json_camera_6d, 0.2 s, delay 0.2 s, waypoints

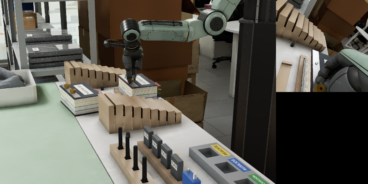R -33 -62 1722, 1 95 31, 11 -31 95, 22, tips 20 35 148, 31 75 150, 7 76 150, -13 51 68. Base. Camera 583, -1 -95 -31
{"arm": {"position": [-0.033, -0.062, 1.722], "rotation": [-0.994, -0.021, 0.111, 0.112, -0.306, 0.945], "gripper": 0.022, "thumb": [0.020, 0.035, 0.148], "index": [0.031, 0.075, 0.150], "middle": [0.007, 0.076, 0.150], "ring": [-0.013, 0.051, 0.068]}, "base": [0.000, 0.000, 0.000]}

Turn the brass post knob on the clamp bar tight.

{"arm": {"position": [-0.032, -0.062, 1.723], "rotation": [-0.862, 0.165, -0.480, -0.507, -0.261, 0.821], "gripper": 0.031, "thumb": [0.020, 0.030, 0.148], "index": [0.030, 0.081, 0.150], "middle": [0.008, 0.081, 0.150], "ring": [-0.013, 0.048, 0.078]}, "base": [0.001, 0.000, 0.001]}
